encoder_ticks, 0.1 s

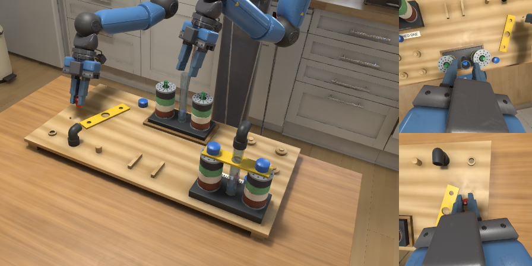R joints 16 1 97 12 -73 -27, 536 -297 92, 46 8 -88, 17 -99 0, 14. L joints -36 0 126 -6 -104 13, 416 0 229, 35 -13 -93, -35 -94 0, 37. Torso joints 730. Base. Camera 1306 383 741, -75 -27 -60, -40 91 8
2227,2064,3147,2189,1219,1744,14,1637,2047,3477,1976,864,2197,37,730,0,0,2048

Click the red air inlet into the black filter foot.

2187,1977,3261,2170,1200,1790,8,1675,2005,3544,1999,859,2145,37,730,0,0,2048
